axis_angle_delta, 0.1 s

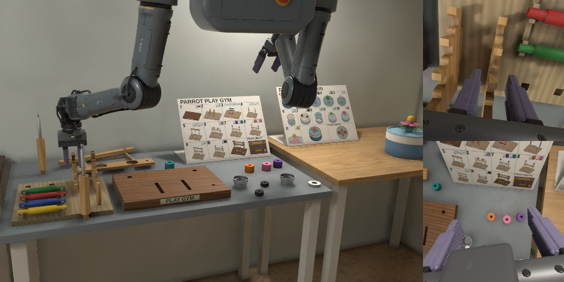R 408 -257 435, 47 17 -87, 34 -94 0, 94. L 360 493 104, -1 0 -100, -4 100 0, 36. Base. Camera -1145 481 615, 91 -30 -28, -31 -95 3

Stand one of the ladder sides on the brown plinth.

right position: 0.0 0.0 0.0
left position: 0.1 -0.1 -2.2; rotation: 0.52 -0.85 0.09 0.2
base: 0.0 0.0 0.0
